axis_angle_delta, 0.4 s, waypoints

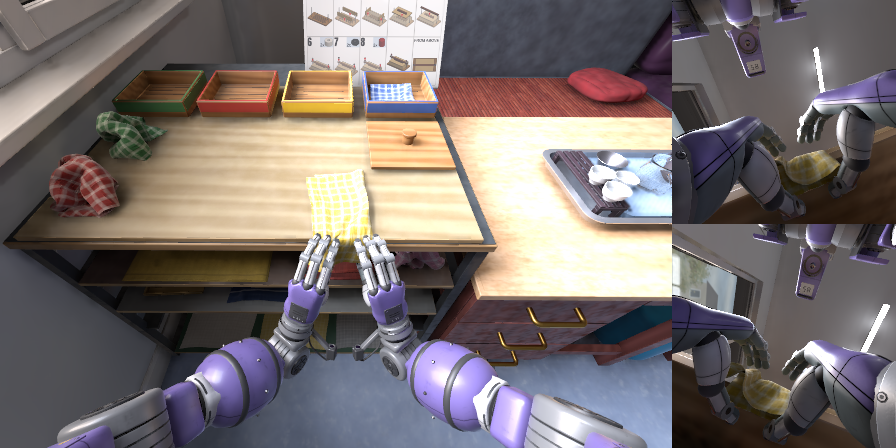R 502 -45 -12, 89 37 28, -30 0 95, 72, tips 15 4 124, 21 91 126, 4 90 125, -12 91 122. L 503 8 -12, 88 -38 28, 30 0 -95, 72, tips 15 -3 125, 21 -89 125, 4 -90 125, -13 -90 121. Base. Head 0 50. Camera 197 0 435, 64 0 -77, 0 -100 0

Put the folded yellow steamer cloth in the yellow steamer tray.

right position: 0.0 0.0 1.2; gripper: 6.7; thumb: 0.0 0.1 0.0; index: 0.0 -0.2 0.0; middle: -0.1 -0.1 0.0; ring: 0.0 -0.1 0.0
left position: 0.0 0.0 1.2; gripper: 7.0; thumb: 0.0 -0.1 0.0; index: 0.0 0.0 0.0; middle: 0.0 0.1 0.0; ring: 0.0 0.1 0.0
base: 0.0 0.0 0.0
head: -0.1 0.0
